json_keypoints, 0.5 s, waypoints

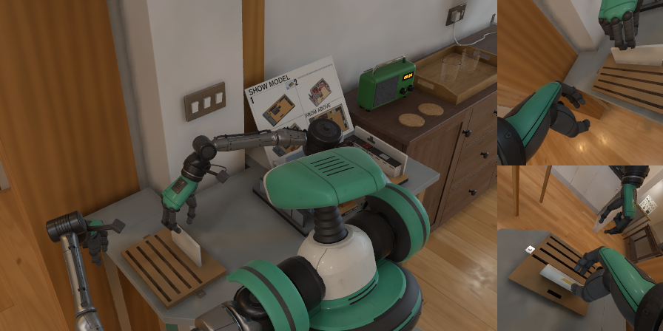R 500 150 127, 0 -3 -100, -1 100 -3, 26, tips 15 27 124, 24 67 126, 6 67 125, -10 41 66, -21 39 59. L 523 380 145, 0 -1 -100, -82 57 0, 32, tips 15 -23 125, 24 -70 126, 7 -70 125, -10 -40 66, -21 -39 60. Base. Camera -406 644 1070, 63 -50 -59, -63 -78 -1
{"right": {"points": [500.1, 153.4, 246.7, 500.2, 126.8, 127.5, 499.8, 172.4, 126.0], "thumb": [14.7, 26.5, 124.1], "index": [23.9, 67.2, 125.6], "middle": [6.1, 67.1, 125.3], "ring": [-10.0, 40.5, 66.0], "little": [-21.1, 39.0, 59.4]}, "left": {"points": [523.1, 380.8, 264.8, 501.2, 394.4, 144.7, 544.0, 364.8, 144.8], "thumb": [15.0, -23.1, 124.5], "index": [23.6, -70.2, 125.7], "middle": [6.5, -70.2, 125.4], "ring": [-10.2, -40.0, 65.8], "little": [-21.4, -39.0, 59.7]}, "base": [0.0, 0.0, 0.000]}

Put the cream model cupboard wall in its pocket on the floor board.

{"right": {"points": [500.4, 148.3, 213.6, 500.3, 134.1, 93.5, 500.0, 163.9, 93.7], "thumb": [14.8, 33.7, 124.2], "index": [24.0, 56.1, 125.7], "middle": [6.1, 57.8, 125.3], "ring": [-10.0, 40.7, 66.2], "little": [-21.6, 39.0, 59.5]}, "left": {"points": [523.1, 380.8, 264.6, 501.2, 394.5, 144.6, 544.0, 364.9, 144.7], "thumb": [15.2, -23.0, 124.5], "middle": [6.5, -69.9, 125.4], "ring": [-10.3, -40.4, 65.5], "little": [-21.2, -39.0, 59.7]}, "base": [0.0, -0.1, 0.000]}
